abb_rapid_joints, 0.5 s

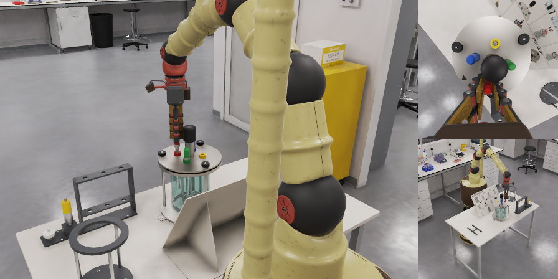R joints 9 21 24 75 0 59 114, 673 -94 284, 0 0 -100, -84 54 0, 17. Torso joints 248. Base. Camera -361 529 810, 74 -54 -41, -59 -81 1
MoveAbsJ [8.5,21.1,23.9,75.4,0.3,59.5,114.3], vmax, fine, tool0;
g_MoveTo 17.1;
Set_torso [248.1];
Set_base [0.0,0.0,0.0];

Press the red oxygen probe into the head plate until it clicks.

MoveAbsJ [8.6,21.4,24.8,76.0,0.3,57.6,114.2], vmax, fine, tool0;
g_MoveTo 0.0;
Set_base [0.0,0.2,0.0];
